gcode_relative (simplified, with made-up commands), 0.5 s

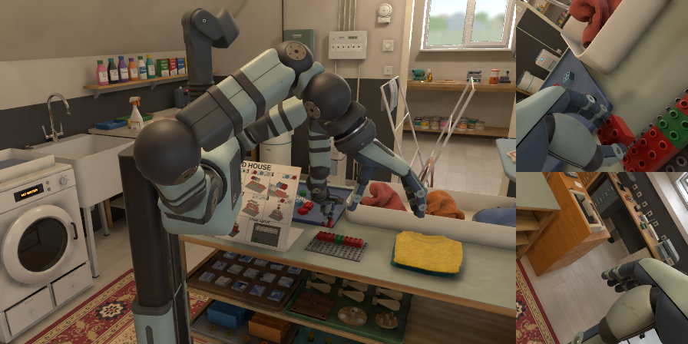R 435 -358 441, 0 0 -100, 100 0 0, 81, tips 13 -10 103, 18 89 104, 3 90 105, -11 90 102. L 389 377 70, 1 0 -100, -33 -94 0, 26, tips 13 -19 104, 19 -58 105, 6 -58 105, -8 -36 48. Base. Camera 311 -975 701, -12 94 -31, 99 12 -2

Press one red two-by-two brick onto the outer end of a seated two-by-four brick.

T2 G91 G1 X-14.1 Y-13.9 Z-10.9 A0.2 B0.0 C-1.8 S11.6
